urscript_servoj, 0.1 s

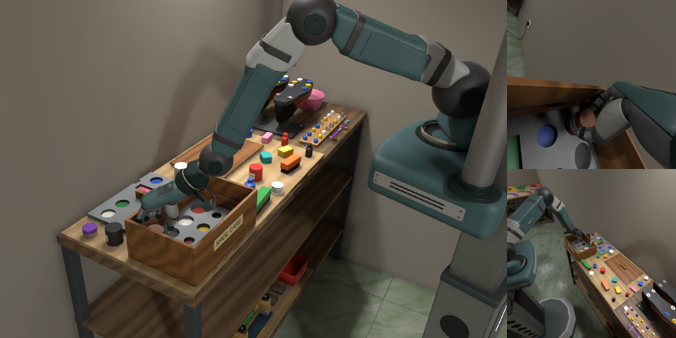R joints -43 62 94 -22 -8, 515 445 81, 17 4 -98, 64 76 14, 22, tips 16 21 124, 16 72 125, 6 44 63. Torso joints 770. Base. Camera -247 961 774, 58 -65 -50, -73 -69 4
servoj([-0.7579, 1.0788, 1.6446, -0.3762, -0.1443])
rq_move(197)
set_thumb([0.016, 0.021, 0.124])
set_index([0.016, 0.072, 0.125])
set_middle([0.006, 0.044, 0.063])
set_torso([0.770])
set_base([0.000, 0.000, 0.0000])

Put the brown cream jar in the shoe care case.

servoj([-0.7581, 1.0844, 1.6412, -0.3785, -0.1444])
rq_move(237)
set_thumb([0.017, 0.037, 0.121])
set_index([0.017, 0.057, 0.122])
